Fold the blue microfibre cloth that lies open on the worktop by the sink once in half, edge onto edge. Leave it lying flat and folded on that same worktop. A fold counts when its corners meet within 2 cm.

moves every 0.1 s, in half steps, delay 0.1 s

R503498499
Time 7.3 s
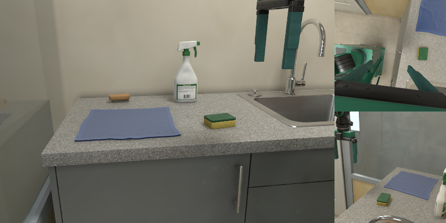C517 R566523422500600500485500599128e616454332

R488502503500504500500
R468506507500512500500
R444512512500520500500
R424514516500526500487
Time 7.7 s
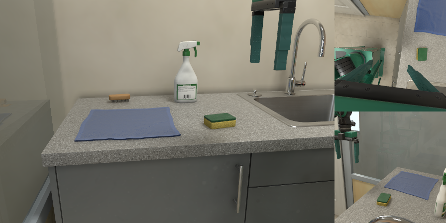C517 R561524422500600500491500600128e616454334

R409518520499530502500
R403520519499534502488
R401520518500534500500
R399522519502534501488
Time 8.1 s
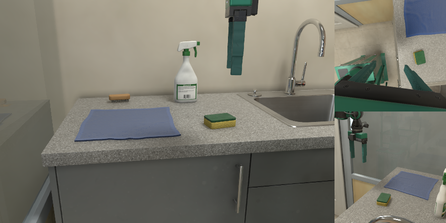C517 R540528426501600500515500599103e610453346

R399522519501536503500
R399522519501536503488
R400524520499534502500
R399524519499534502489
